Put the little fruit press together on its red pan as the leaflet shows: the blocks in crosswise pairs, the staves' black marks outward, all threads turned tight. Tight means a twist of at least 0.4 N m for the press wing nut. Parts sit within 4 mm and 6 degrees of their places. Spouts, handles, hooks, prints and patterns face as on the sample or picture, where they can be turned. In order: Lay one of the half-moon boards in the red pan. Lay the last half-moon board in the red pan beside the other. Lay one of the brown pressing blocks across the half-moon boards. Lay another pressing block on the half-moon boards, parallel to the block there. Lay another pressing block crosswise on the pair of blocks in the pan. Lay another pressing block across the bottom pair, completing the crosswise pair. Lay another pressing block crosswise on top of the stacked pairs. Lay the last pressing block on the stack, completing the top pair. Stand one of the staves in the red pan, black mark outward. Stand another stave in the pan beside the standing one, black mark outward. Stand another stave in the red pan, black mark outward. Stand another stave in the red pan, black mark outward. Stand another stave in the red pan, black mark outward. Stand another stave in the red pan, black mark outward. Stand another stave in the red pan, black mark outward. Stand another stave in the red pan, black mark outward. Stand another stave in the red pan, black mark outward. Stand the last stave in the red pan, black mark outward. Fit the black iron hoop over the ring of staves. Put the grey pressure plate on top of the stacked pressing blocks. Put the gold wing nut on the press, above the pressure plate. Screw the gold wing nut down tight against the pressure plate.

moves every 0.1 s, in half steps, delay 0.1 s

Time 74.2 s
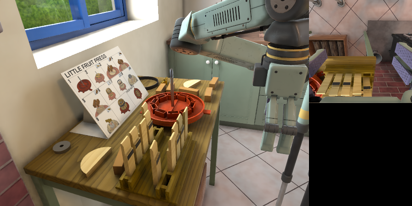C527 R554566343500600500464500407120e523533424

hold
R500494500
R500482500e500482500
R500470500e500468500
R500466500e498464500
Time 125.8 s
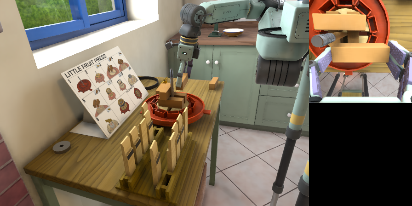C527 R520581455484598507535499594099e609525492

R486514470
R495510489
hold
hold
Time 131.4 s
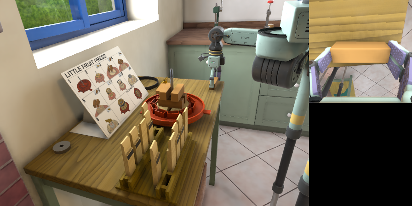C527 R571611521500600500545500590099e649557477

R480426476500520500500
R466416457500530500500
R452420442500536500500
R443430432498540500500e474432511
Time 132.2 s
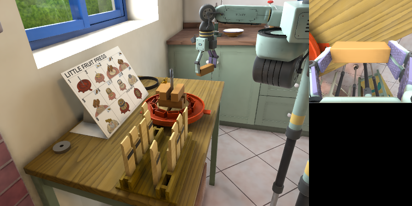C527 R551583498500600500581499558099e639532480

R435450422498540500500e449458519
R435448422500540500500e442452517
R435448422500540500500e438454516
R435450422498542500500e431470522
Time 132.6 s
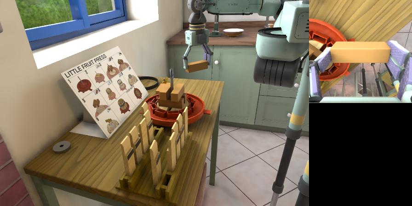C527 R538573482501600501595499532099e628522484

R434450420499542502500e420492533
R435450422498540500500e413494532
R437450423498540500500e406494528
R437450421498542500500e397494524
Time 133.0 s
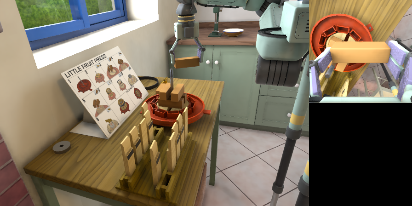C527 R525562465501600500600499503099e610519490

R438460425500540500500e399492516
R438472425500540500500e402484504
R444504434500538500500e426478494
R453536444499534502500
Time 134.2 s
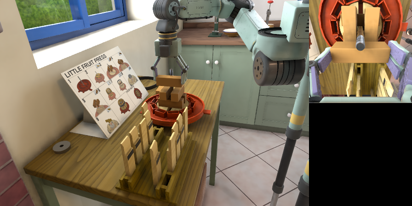C527 R509575446500600500593500464099e584523494

R500508502
R501520504498500500500
R501524504
R500522502
R500516500
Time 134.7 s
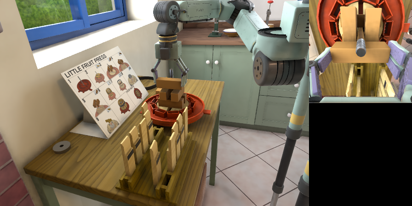C527 R509578446500600499593500464099e585526495

R500510500500500500513
hold
hold
hold
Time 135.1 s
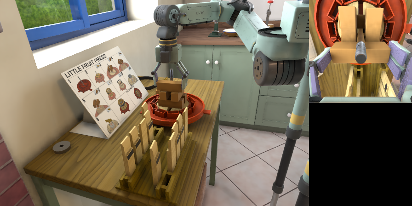C527 R509580446500600499593500464107e585526495

hold
hold
R500478500
R498456507
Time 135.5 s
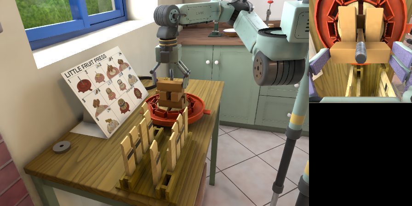C527 R509580446500600499593500464112e585525495

R492448535
R489458569500498500460e515506502
R484482593500498500460
R482504606500498500460
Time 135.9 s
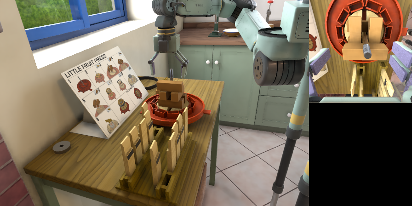C527 R507570456500600499594500465108e588526495

R480520608500498500460
R482532608500496500460
R484544605500496500460
R484554599500496502464
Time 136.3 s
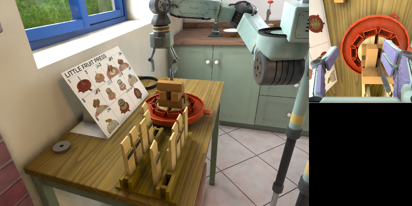C527 R503575478500600498594499467075e590532497

R483562595
R484568591502498501500
R487568578502498500500e490544509
R488564567502498500500
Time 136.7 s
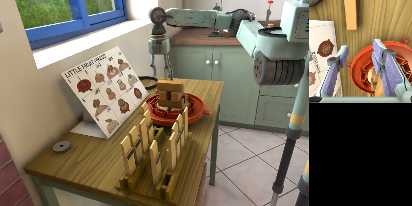C527 R500588497500600498595499469044e590541499

R492548548502498501500
R496532532
R498516515
hold
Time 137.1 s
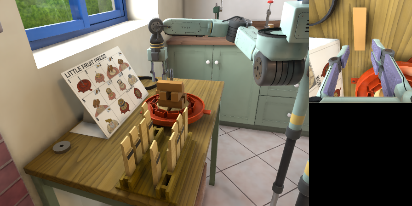C527 R499597506500600498595500470044e589545500

hold
hold
R500516498
R500534498
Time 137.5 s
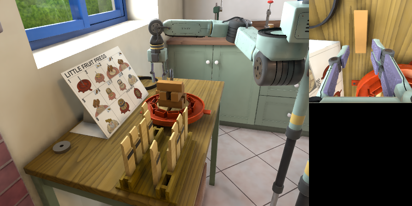C527 R499597507499600499595500470044e589545500

R500546500
R500548500
R502540500
R500532500500500500460
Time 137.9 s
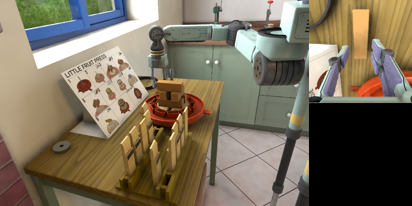C527 R499606506500600498595500470044e589550501

R500518500500500500460
R500510498500500500460
R500502500500500500460
hold
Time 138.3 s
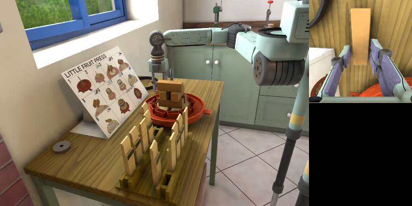C527 R499610506500600498595500470030e589551501

R500500500
hold
hold
hold
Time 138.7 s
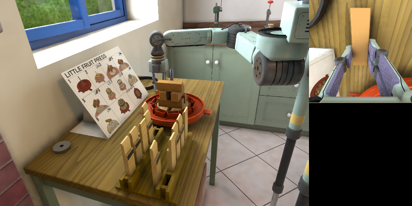C527 R499610506500600498595500470029e589551501

R501480498500494500500
R502460493500488500500
R508442483500476500500
R515438471500468500500
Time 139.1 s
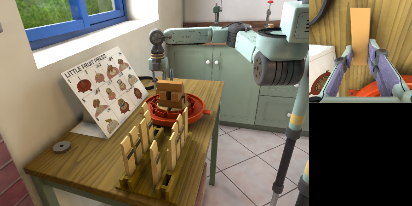C527 R499605505500600498597500476028e590548500

R520444464500464500500
R521448460500460500500
R522454457500460498500
R522456455500462498500
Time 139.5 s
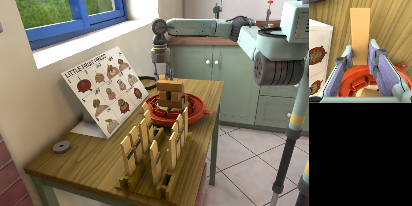C527 R503593498500600499600500503028e594543499

R522460455500462500500
R522460455500462500500e517474494
R522462455500462500500e516460490
R521462453498462499500e512464491
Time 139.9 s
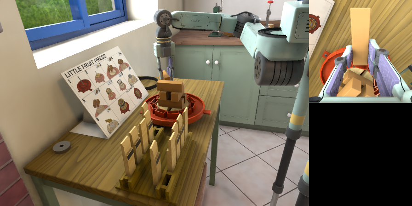C527 R508585488500600499596500529028e597537498

R521464451498462499500
R521466453500462500500
R521468453500462500500
R519470454500462498500e507480494
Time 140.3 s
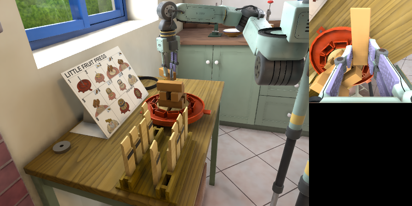C527 R512577479500600500584500555028e599534497

R517474454500462498500e507464488
R517476452500460500500e506472490
R514480451498462500500e499490496
R514484451498462499500
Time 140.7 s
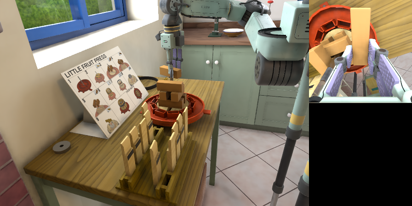C527 R516572469501600500565499576028e600529495

R510492452500462498500
R508498452500462500500
R504504460498470500500
R503508470498478500500
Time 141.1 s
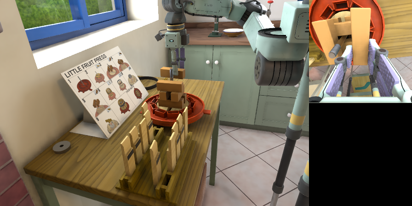C527 R518571459501600500542499591028e597530496

R500506485
R500502494500496500500
hold
R500500500
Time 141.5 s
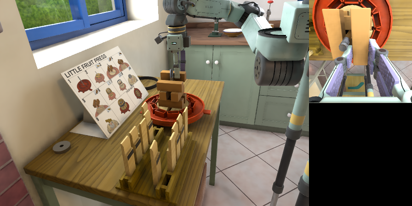C527 R518572456502600499536500593028e596530496

R500502500
R500510500
R500520498
R500524498
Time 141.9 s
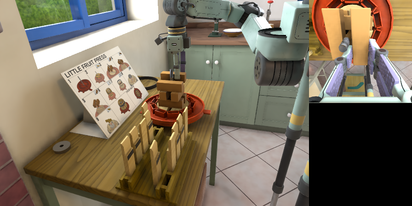C527 R518574456502600499536500593028e596531497

R500522498
R500514500
R500510500500500500510
R500504500500500500505
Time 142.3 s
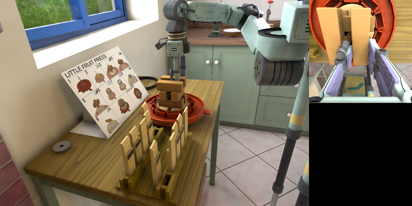C527 R518577455502600499536500593030e596533497

hold
hold
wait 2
R500478500
R501454496500498500500
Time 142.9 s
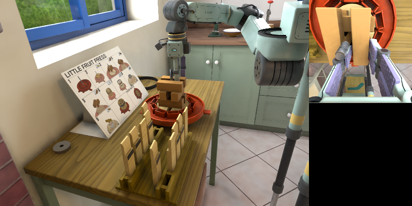C527 R518577455502600499536500593033e596532497

R502436475500486500500
R502434452500472500490
R501444430500462500500
R500462419500458500500
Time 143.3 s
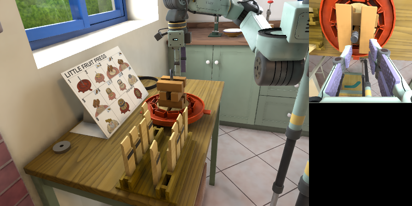C527 R519564449501600500523500597032e591526495

R495478415500458500500
R488486412498458500500
R482492414498460500500
R478498415498460500500
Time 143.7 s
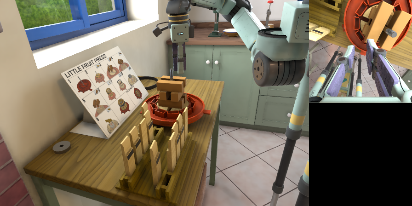C527 R517560431501600500494500600023e576521492

R476500413498458500500
R476504413498460500500
R473506412498460500500
R472508414498460500500e407496460
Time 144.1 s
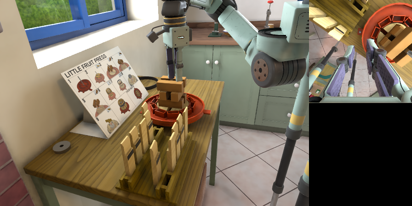C527 R512560413501600500465500594023e557518486

R470510415498460500500e408500455
R470512415498460500500
R469514413500460502500
R468514413499460502500
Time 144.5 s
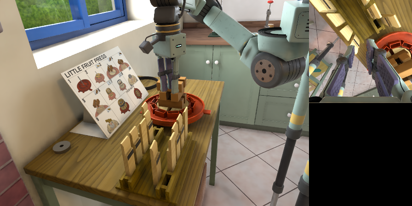C527 R506562395501600500439501579024e539517475

R468514413499458502500
R468514415498460500500
R468514413498460500500
R468516413499460502500
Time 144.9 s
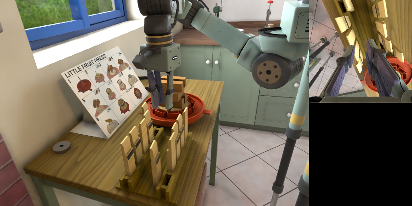C527 R499565377501600500419501558023e523518460

R470518421499462502500
R473522428499464502500
R481524449498472500500
R489522472498482500500
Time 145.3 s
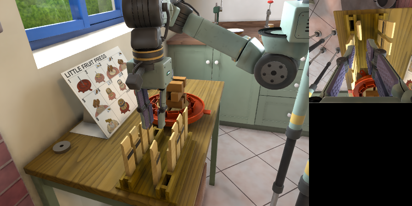C527 R494569361501600500406500534024e514521447

R496514491
hold
R500500500
hold
